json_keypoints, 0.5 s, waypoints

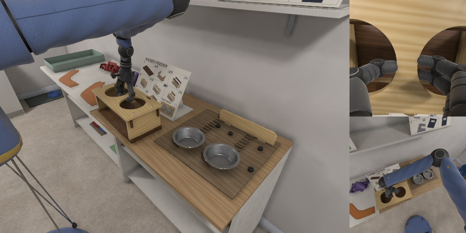R 707 3 141, -16 4 -99, 25 97 0, 33, tips 0 -29 158, 15 25 160, -15 28 160. Base. Camera 55 -794 685, 68 48 -56, 57 -82 0
{"arm": {"points": [725.7, -1.5, 258.9, 700.1, -22.1, 140.5, 713.4, 28.8, 140.5], "thumb": [0.0, -28.6, 158.1], "index": [15.2, 25.1, 159.9], "middle": [-15.2, 27.9, 159.8]}, "base": [0.0, 0.0, 0.000]}

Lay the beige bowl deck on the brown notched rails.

{"arm": {"points": [726.4, -1.6, 254.4, 700.4, -23.8, 136.1, 714.6, 30.3, 136.0], "thumb": [0.0, -31.2, 158.1], "index": [15.2, 27.1, 159.9], "middle": [-15.2, 29.9, 159.8]}, "base": [0.1, 0.0, 0.001]}
